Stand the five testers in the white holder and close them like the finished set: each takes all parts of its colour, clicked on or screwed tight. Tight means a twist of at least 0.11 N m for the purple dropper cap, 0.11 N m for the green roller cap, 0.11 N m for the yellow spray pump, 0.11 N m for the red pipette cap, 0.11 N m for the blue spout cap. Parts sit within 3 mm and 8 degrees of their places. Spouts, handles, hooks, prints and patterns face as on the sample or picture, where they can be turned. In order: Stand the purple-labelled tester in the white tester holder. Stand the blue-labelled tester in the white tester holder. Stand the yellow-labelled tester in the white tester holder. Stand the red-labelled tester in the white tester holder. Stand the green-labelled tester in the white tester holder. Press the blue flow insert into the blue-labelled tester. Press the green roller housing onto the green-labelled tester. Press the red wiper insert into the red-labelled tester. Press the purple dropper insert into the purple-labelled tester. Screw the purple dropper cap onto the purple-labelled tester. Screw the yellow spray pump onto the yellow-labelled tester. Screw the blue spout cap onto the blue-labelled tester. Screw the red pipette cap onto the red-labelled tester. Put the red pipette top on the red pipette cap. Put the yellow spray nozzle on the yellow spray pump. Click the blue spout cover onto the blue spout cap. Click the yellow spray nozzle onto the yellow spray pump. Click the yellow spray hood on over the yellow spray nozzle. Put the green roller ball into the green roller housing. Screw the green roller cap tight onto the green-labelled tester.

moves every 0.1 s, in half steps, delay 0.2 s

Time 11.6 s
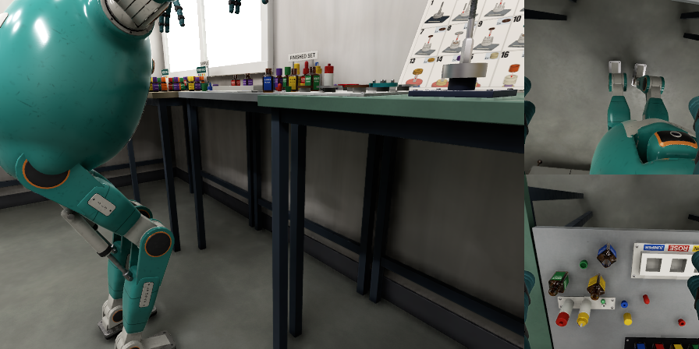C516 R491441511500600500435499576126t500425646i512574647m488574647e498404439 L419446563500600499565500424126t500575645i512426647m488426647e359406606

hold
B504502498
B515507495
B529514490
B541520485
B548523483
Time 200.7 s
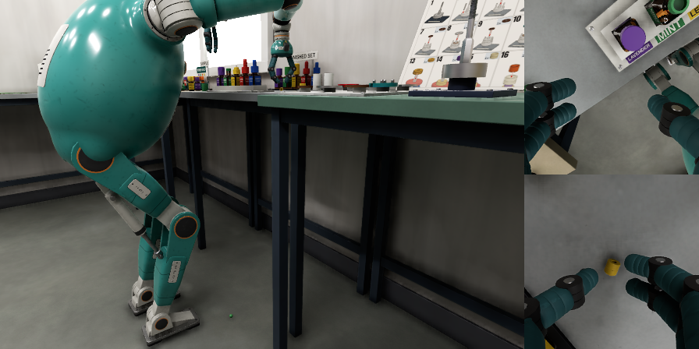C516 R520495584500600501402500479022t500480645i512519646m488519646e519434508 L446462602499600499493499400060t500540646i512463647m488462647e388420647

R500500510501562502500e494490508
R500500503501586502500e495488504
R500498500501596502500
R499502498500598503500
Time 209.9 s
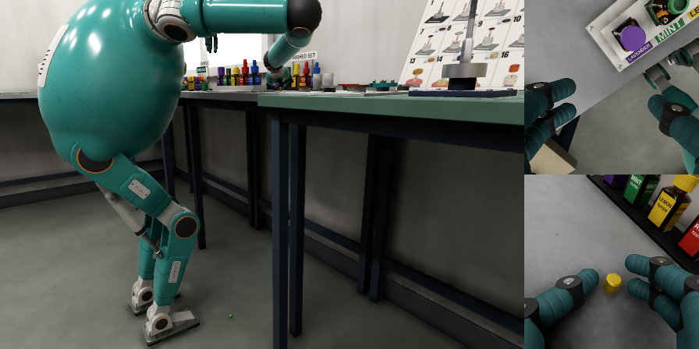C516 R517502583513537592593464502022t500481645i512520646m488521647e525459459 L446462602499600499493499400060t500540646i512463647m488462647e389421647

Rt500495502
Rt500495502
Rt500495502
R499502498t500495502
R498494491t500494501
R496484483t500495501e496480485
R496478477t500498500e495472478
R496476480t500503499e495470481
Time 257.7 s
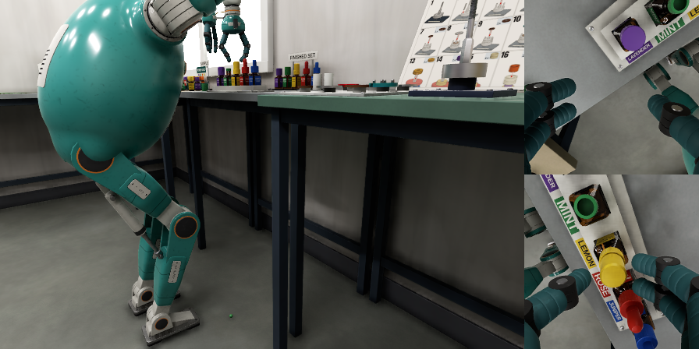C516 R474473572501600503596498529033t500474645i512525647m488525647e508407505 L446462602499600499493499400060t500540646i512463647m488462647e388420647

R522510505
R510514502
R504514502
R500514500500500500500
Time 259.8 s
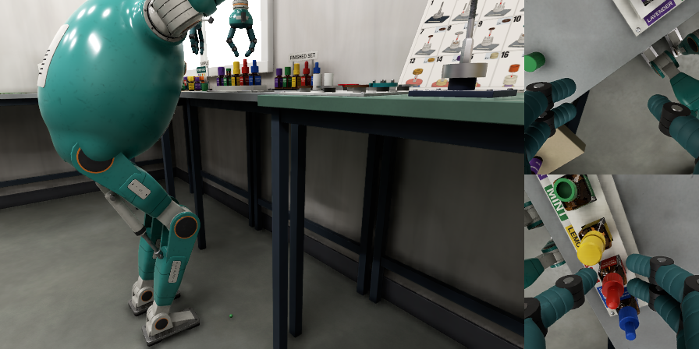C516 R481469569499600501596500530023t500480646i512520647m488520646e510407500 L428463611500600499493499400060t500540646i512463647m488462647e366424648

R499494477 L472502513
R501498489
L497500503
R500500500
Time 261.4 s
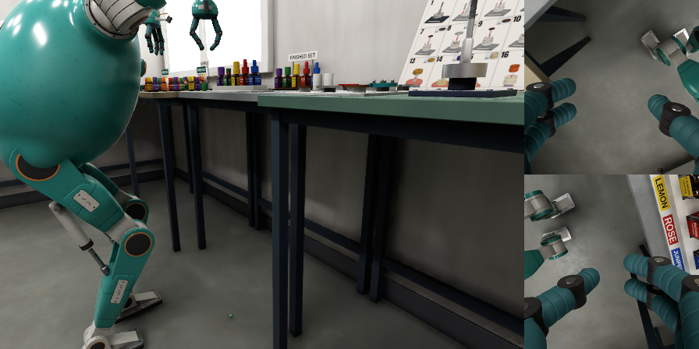C516 R449466543499600501596500530020t500481645i512518647m488518646e483406476 L386463597500600499493499400060t500540646i512463647m488462647e324426629

B472502501
B486501500
hold
hold
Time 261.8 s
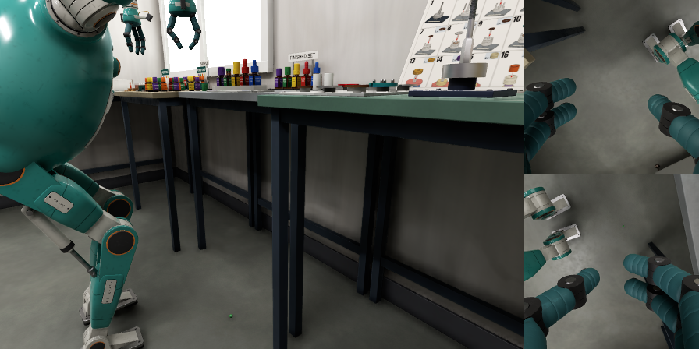C516 R434466535500600501595500530020t500481645i512518647m488518646e467406467 L372463589500600499493499400060t500540646i512463647m488462647e307426620

hold
hold
hold
hold
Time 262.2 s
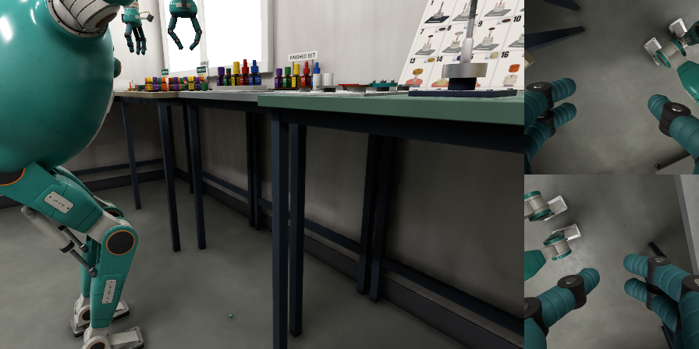C516 R435466536499600501596500530020t500481645i512518647m488518646e466406467 L373463589500600499493499400060t500540646i512463647m488462647e307426619

hold
hold
R500506500e505512503 L500504500
R500514500e512528505 L500512500e504518505
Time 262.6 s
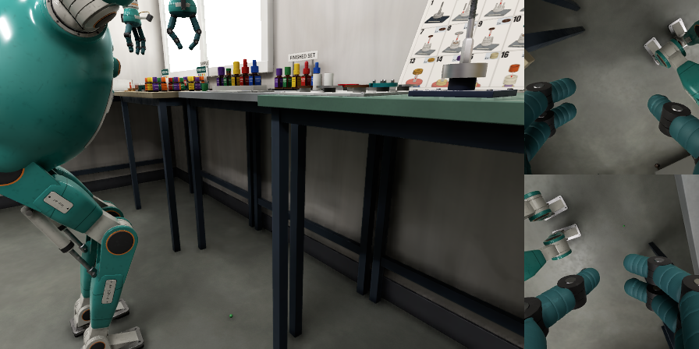C516 R435466536499600501595500530020t500481645i512518647m488518646e466406466 L373463589500600499493499400060t500540646i512463647m488462647e307426619

R500522500e515540509 L501522502e508530506
R501526502e515548509 L501528502e508536506
R503534500e515554509 L500532500e508542506
R500540500e515558509 L499538498e508546506
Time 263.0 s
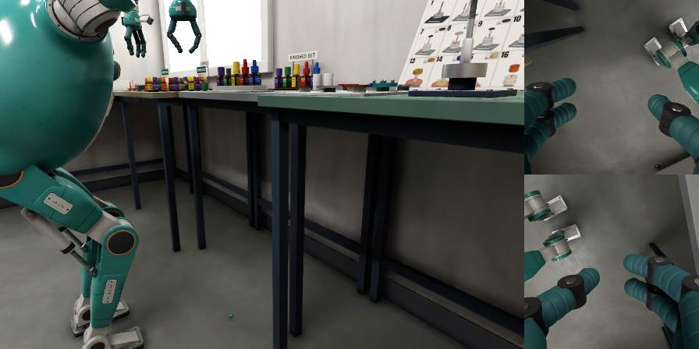C516 R435470536499600501595501530020t500481645i512518647m488518646e468411468 L373467589500600499493499400060t500540646i512463647m488462647e307429620

R500544500e516562510 L500546500498500501500e505546506
R500548500498500501500e516560510 L500548500e501544504
R500546500e513556510 L500546500500500500500e501542504
R500540500500500500500e511550507 L500540500e503540503
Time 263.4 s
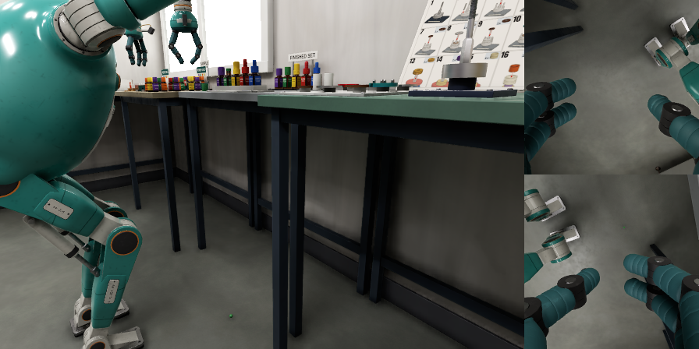C516 R435479536499600501595501530020t500481645i512518647m488518646e472424470 L373476589499600498493498400060t500540646i512463647m488462647e309439621

R500536500e509548505 L500538500e504540505
R500534500e508546506 L500536500e504540505
R501538502e509548508 L501538502e504540505
R501538502e509546508 L501536502e504538505
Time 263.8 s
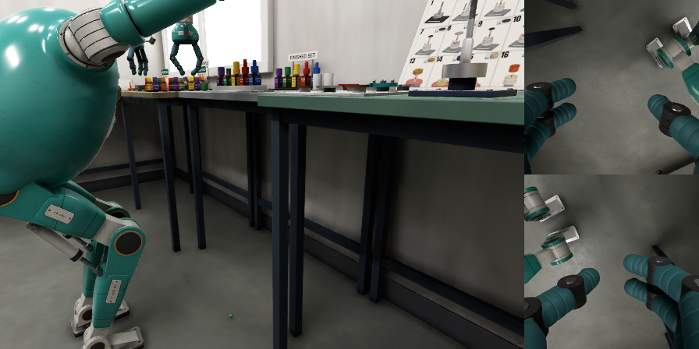C516 R435488535499600500596501530020t500481645i512518647m488518646e474436471 L373485589499600498493498400060t500540646i512463647m488462647e309448622

R500534500e508542506 L500532500e503534503
R500536500e508544506 L500536500e501536502
R500542500e511550507 L500544500e503542503
R500540500e509548508 L500540500e504542505
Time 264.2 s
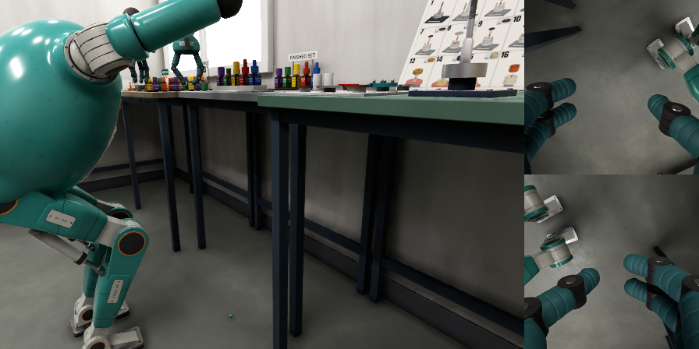C516 R435496536499600500595501530020t500481645i512518647m488518646e476446473 L373493589499600498493498400060t500540646i512463647m488462647e310456623

R500536500e509546508 L500536500e505540503
R500540500e510550510 L500540500e504540505
R500540500e509546508 L501538502e503536503
R501534502e508542506 L501534502e504534502
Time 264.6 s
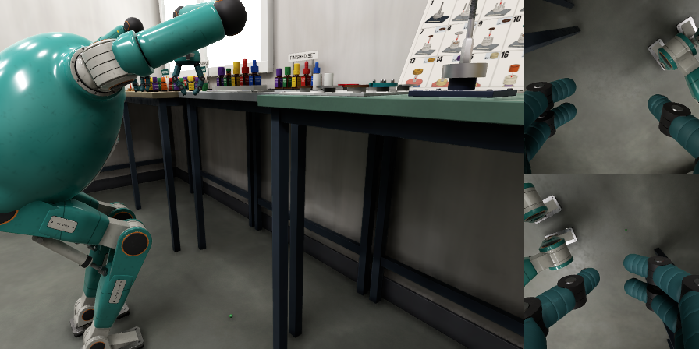C516 R435505536499600500596501530020t500481645i512518647m488518646e478456475 L373502589499600498493498400060t500540646i512463647m488462647e310465624

R503538500e509548508 L500538500e503540503
R502540499e510552510 L500542500e505544503
R500542500e512552511 L500544500e507544505
R500542500e510550512 L500540500e505544503
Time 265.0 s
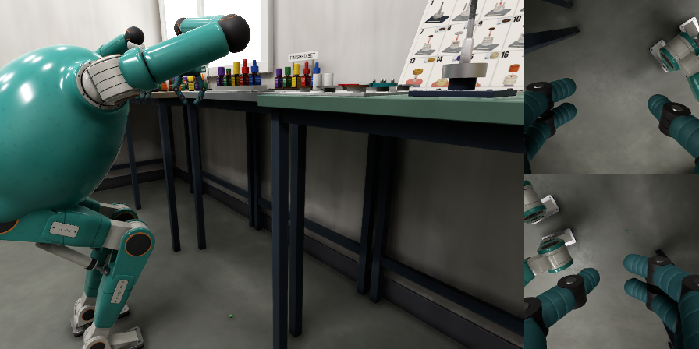C516 R435514536499600500595501530020t500481645i512518647m488518646e481466476 L373511589499600498493498400060t500540646i512463647m488462647e311474624

R500544500e511552514 L500542500e504544505
R501544502e511554514 L500544500e504544505
R501542502e511554514 L500544500e505546503
R500544500e513556515 L500544500e503546503
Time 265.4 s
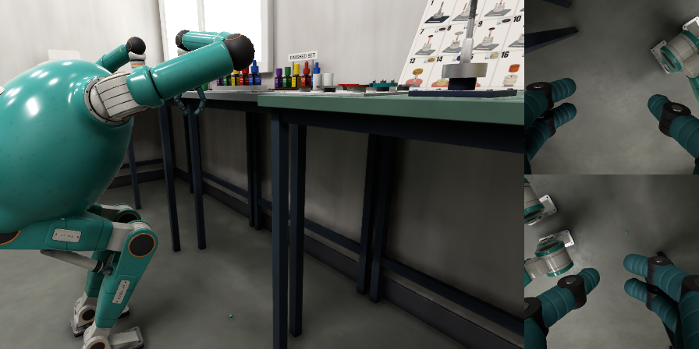C516 R435523536499600500595501530020t500481645i512518647m488518646e483478479 L373520589499600498493498400060t500540646i512463647m488462647e311484625

R499544498e513554515 L498544501e501542502
R500538500e510546512 L500538500e505540503
R500534500e509542514 L500534500e504536502
R500532500e507540512 L500532500501500502500e503532500
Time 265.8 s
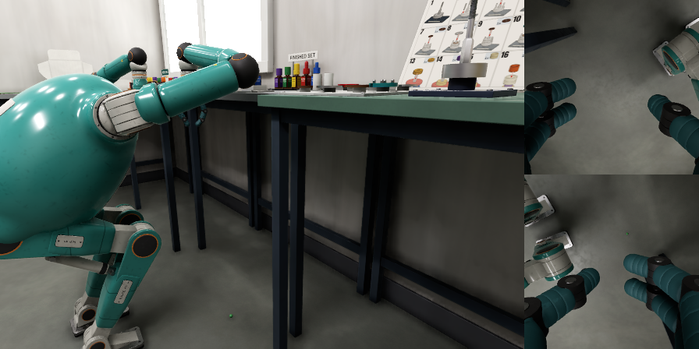C516 R436533536499600500595501530020t500481645i512518647m488518646e486490482 L373529589499600498493498400060t500540646i512463647m488462647e312494626

R500534500e509542514 L500534500e499530496
R500538500502500499500e509546514 L499538498e496534495
R499540498e510548515 L499540498e493538495
R499538498e510546515 L499540498e495538497
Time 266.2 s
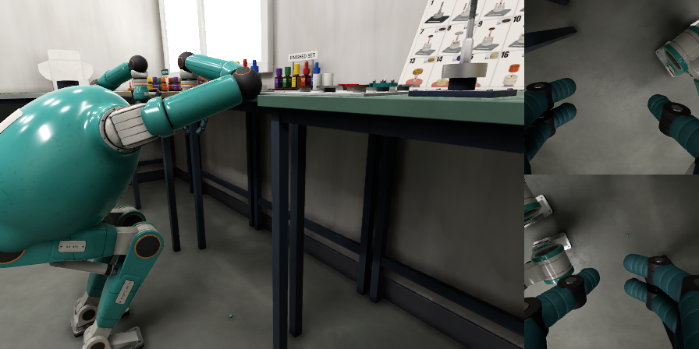C516 R435540536499600500595501530020t500481645i512518647m488518646e488499485 L373537589499600499493499400060t500540646i512463647m488462647e312501626

R500534500e507542515 L499536498e496536498
R500530500e506538513 L500530500e499534498
R499524498e503530510 L498522501e495522497
R499516498e504520507 L498516501e495512497
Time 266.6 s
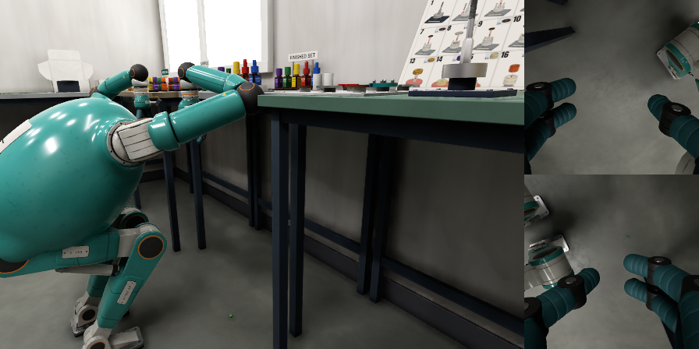C516 R435548536499600501595501530020t500481645i512518647m488518646e490509488 L373545589499600499493499400060t500540646i512463647m488462647e311509625

R497510500e502512506 L499510498502500499500e495504497
hold
hold
hold
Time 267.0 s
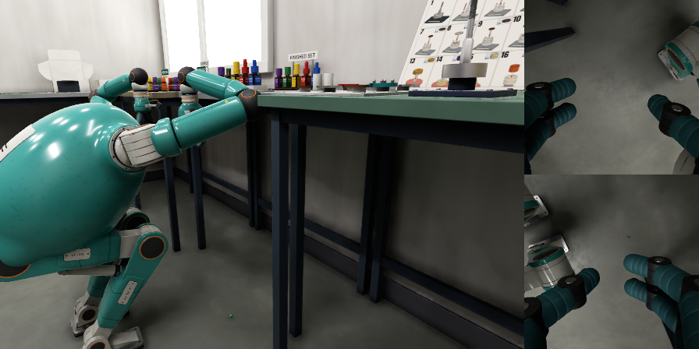C516 R435551535499600501595501530020t500481645i512518647m488518646e491514489 L372548589500600499493499400060t500540646i512463647m488462647e310512624

L500502500
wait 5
B498502500
B491508500
R500500500 B480516500
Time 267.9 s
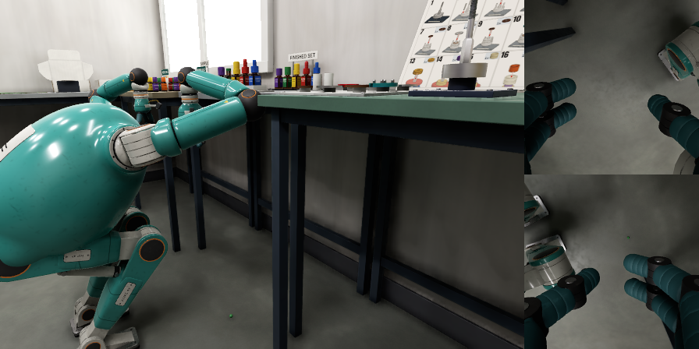C516 R435551535499600501595501530020t500481645i512518647m488518646e491514489 L372548589500600499493499400060t500540646i512463647m488462647e310512624

B472523500
B470525499
B475522499
B484514500
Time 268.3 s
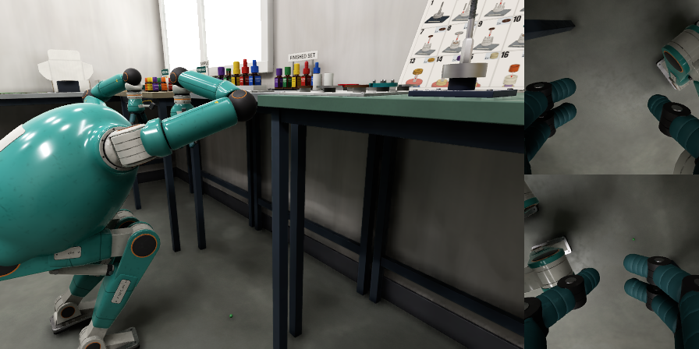C516 R425551536499600501595501530020t500481645i512518647m488518646e481515490 L363548590500600499493499400060t500540646i512463647m488462647e301512625

hold
R503502500500500500500
hold
hold
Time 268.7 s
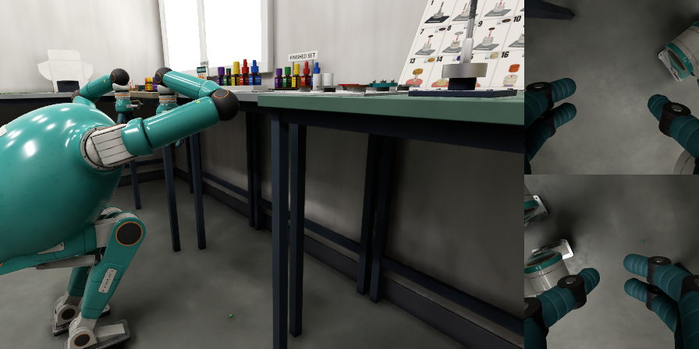C516 R415551537499600501595501530020t500481645i512518647m488518646e471514491 L352548590500600499493499400060t500540646i512463647m488462647e290512625

hold
hold
R525540495
R549578490498500501500
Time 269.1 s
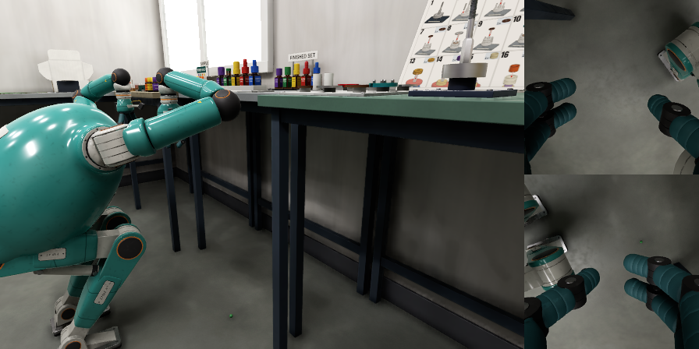C516 R416551537499600501595501530020t500481645i512518647m488518646e472514491 L353548590500600499493499400060t500540646i512463647m488462647e291512625

R554594487
R544592487
R537592485
R536592483
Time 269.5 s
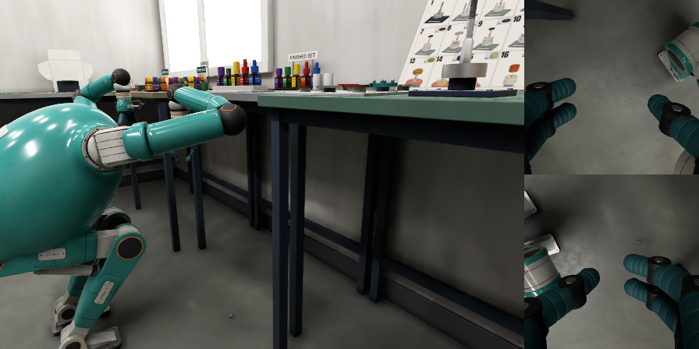C516 R425567535498600500595501530020t500481645i512518647m488518646e476524484 L353548590500600499493499400060t500540646i512463647m488462647e291512625

R536592483
R534592485
R531592484e503542456
R530592483e500538459
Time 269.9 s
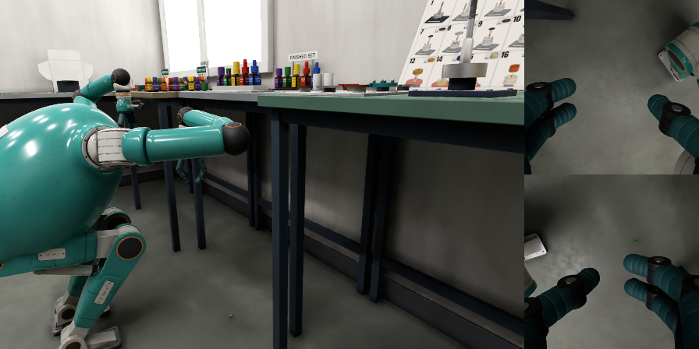C516 R433588531499600500596501530020t500481645i512518647m488518646e479537474 L353548590500600499493499400060t500540646i512463647m488462647e291512625

R529590481e498540460
R527590483e496540464
R527592483
R526586484
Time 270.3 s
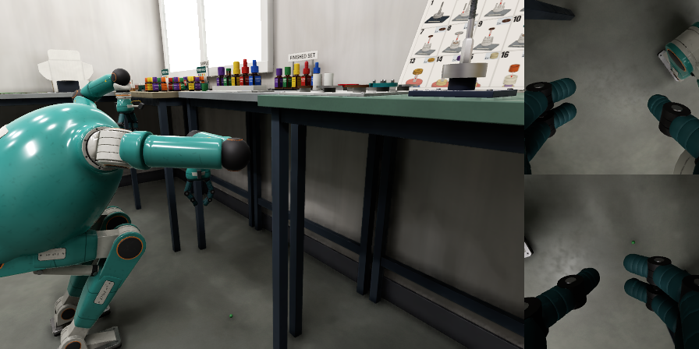C516 R439608528499600500595501530020t500481645i512518647m488518646e479546465 L353548590500600499493499400060t500540646i512463647m488462647e291512625

R515552490
R505516496
hold
hold
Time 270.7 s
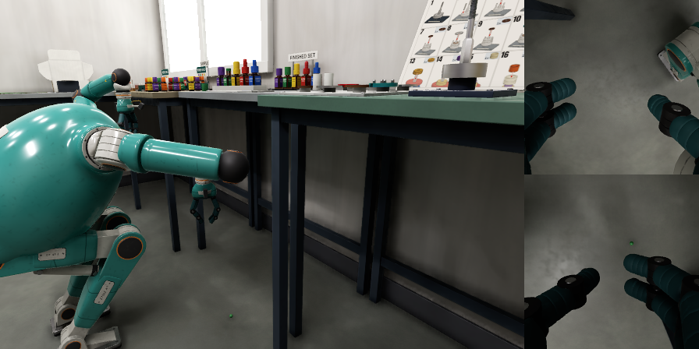C516 R444623525499600500595501530020t500481645i512518647m488518646e478554459 L353548590500600499493499400060t500540646i512463647m488462647e291512625

R511536491t500501500i500499500
R520572483m500499500
R526592478
R528596477e491530479
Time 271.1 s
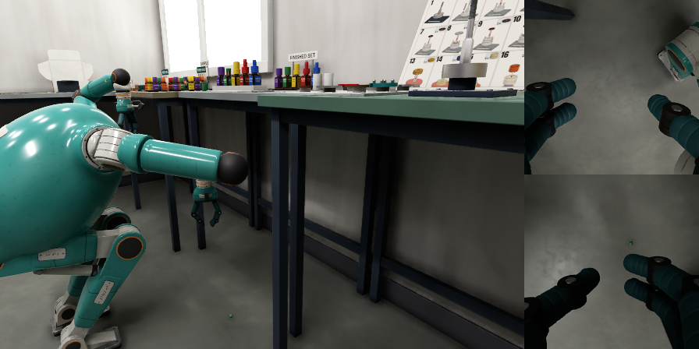C516 R445628523499600500595501530019t500481645i512518647m488518646e478555458 L353548590500600499493499400060t500540646i512463647m488462647e291512625

R528598477
R528596477
R526598476
R528598477
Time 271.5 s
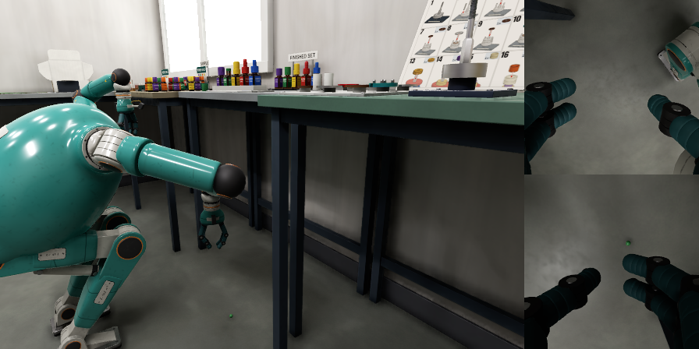C516 R451649519499600500595501530018t500482645i512517647m488517646e476562453 L353548590500600499493499400060t500540646i512463647m488462647e291512625

R528598477e487536497
R528596477e487536503
R528594477e485538504
R526590478
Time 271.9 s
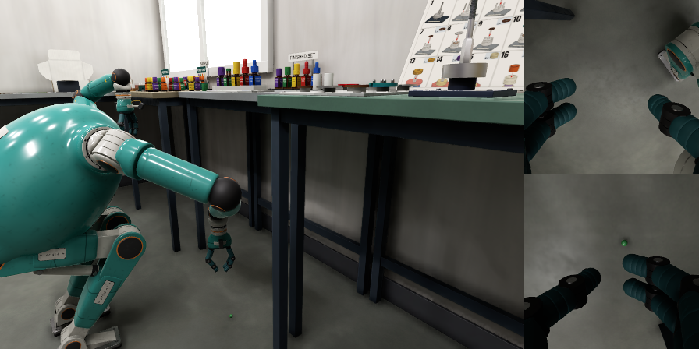C516 R457671513499600500595501530018t500482645i512517647m488517646e473571451 L353548590500600499493499400060t500540646i512463647m488462647e291512625

R523582481
R520572483
R512558490
R503546497
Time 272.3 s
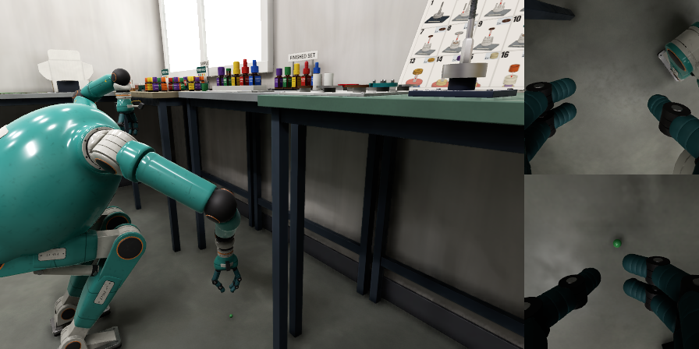C516 R463690509499600500595501530018t500482645i512517647m488517646e469580453 L353548590500600499493499400060t500540646i512463647m488462647e291512625

R498534501
R500522500
hold
R500502500
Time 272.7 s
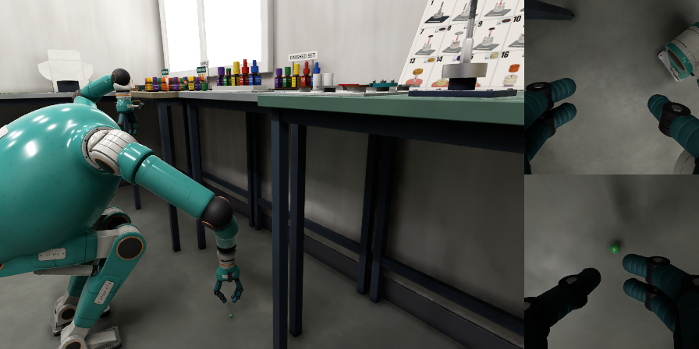C516 R463699508499600500595501530018t500482645i512517647m488517646e466587455 L353548590500600499493499400060t500540646i512463647m488462647e291512625

hold
hold
R500522500t500498500i500502500m500502500e495510512
R502544499e487522521
R504546499
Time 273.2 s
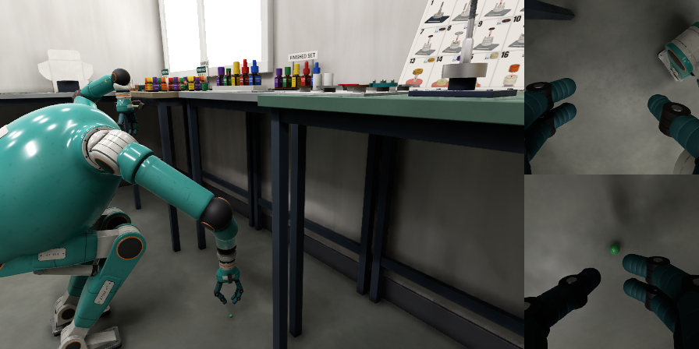C516 R464700508500600500595500530018t500482645i512517647m488517646e465587455 L353548590500600499493499400060t500540646i512463647m488462647e291512625

R503538497
R500528500
R500520500
R500510500
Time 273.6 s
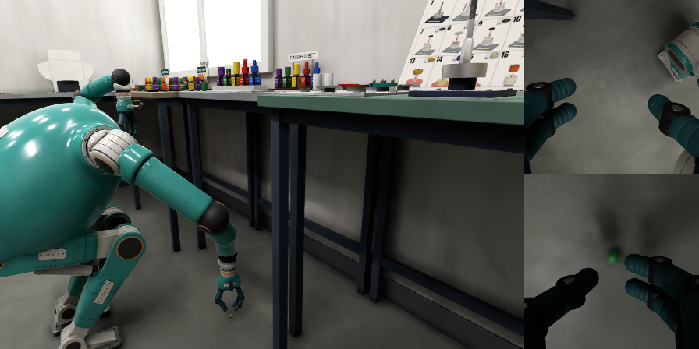C516 R464709507499600500595500530021t500480645i512519647m488519646e462593460 L353548590500600499493499400060t500540646i512463647m488462647e291512625

hold
hold
R498510501
R498522501
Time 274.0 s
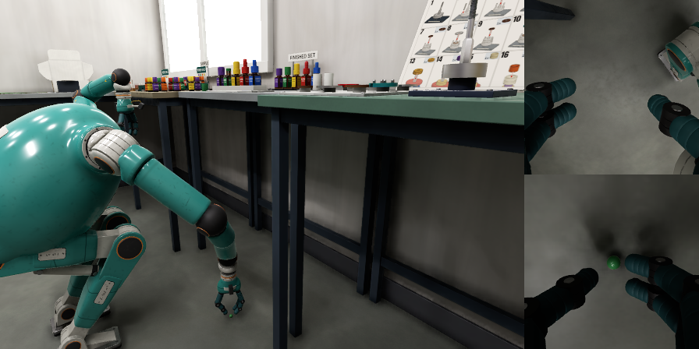C516 R464712507500600500595500530022t500480645i512519647m488519646e461594461 L353548590500600499493499400060t500540646i512463647m488462647e291512625

R498524501
R500520500
R498514501
R500510500
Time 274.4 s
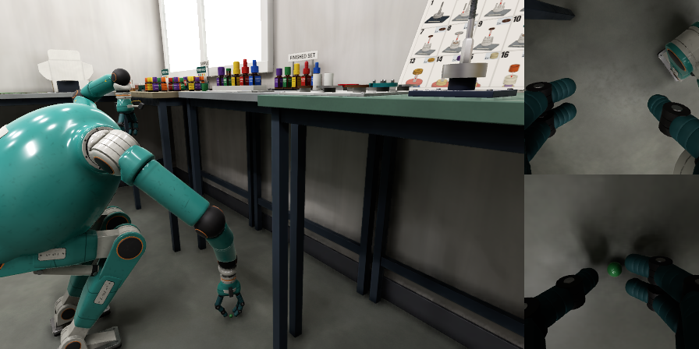C516 R464715508500600500595500530022t500480645i512519647m488519646e459597462 L353548590500600499493499400060t500540646i512463647m488462647e291512625

R500508500
R500506500
hold
hold
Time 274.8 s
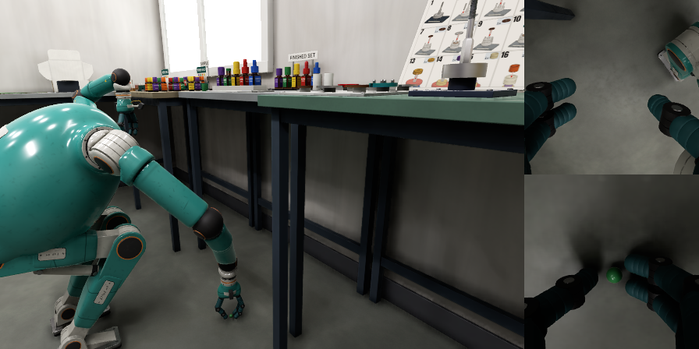C516 R464717508500600500595500530022t500480645i512519646m488519646e457598464 L353548590500600499493499400060t500540646i512463647m488462647e291512625

R499502498
R499500498t500504500i500497500m500497500
Rt500505500i500496500m500496500
Ri500495500
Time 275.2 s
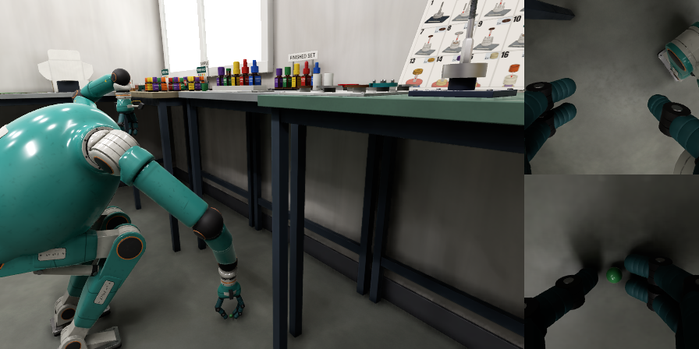C516 R464717508500600500595500530022t500480645i512519646m488519646e457598464 L353548590500600499493499400060t500540646i512463647m488462647e291512625

Rt500505500i500495500m500496500
R500500500t500505500i500495500m500496500
Rm500496500
Rt500504498i500497499m500497499
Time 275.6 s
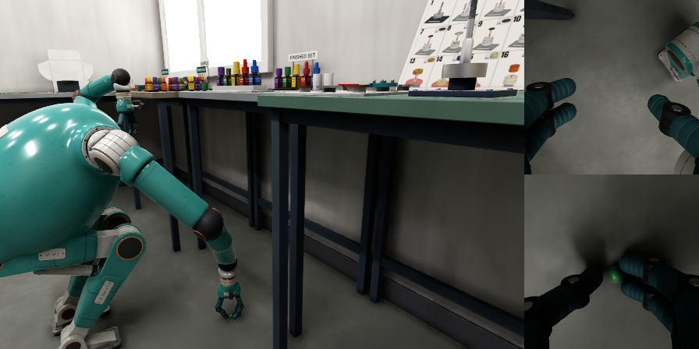C516 R464717508500600500595500530012t500485646i512514647m488515646e457598463 L353548590500600499493499400060t500540646i512463647m488462647e291512625

Rt500513494i500490496m500490496
Rt500520489i500484493m500485493
Rt500520490i500484493m500484493
hold
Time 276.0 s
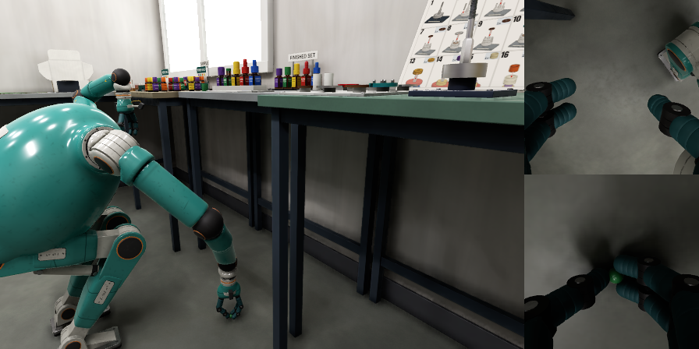C516 R464717507500600500595500530001t500491643i512508645m488510645e457598463 L353548590500600499493499400060t500540646i512463647m488462647e291512625

R500502500t500507497i500494498m500493498
Rt500503500i500497500m500497500
Rt500489506i500508504m500507504
Rt500490505
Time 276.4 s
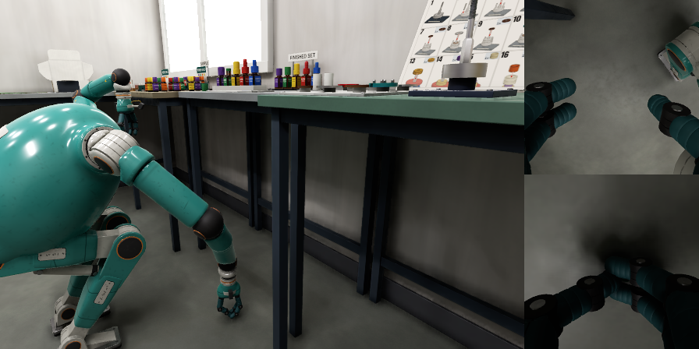C516 R464717508500600500595500530000t500499640i512503643m488504643e457598463 L353548590500600499493499400060t500540646i512463647m488462647e291512625

Ri500507502
hold
hold
hold
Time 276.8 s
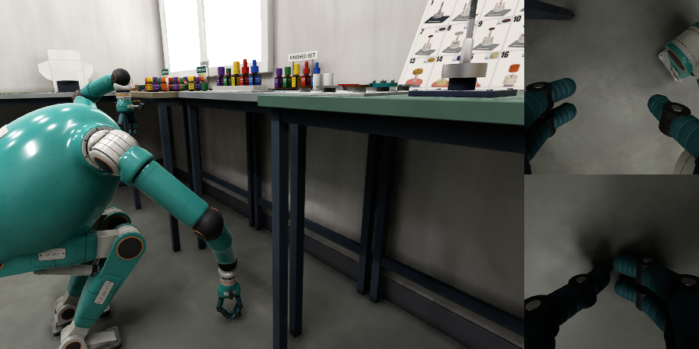C516 R464717508500600500595500530003t500489645i512510647m488510647e457598463 L353548590500600499493499400060t500540646i512463647m488462647e291512625

hold
hold
hold
hold
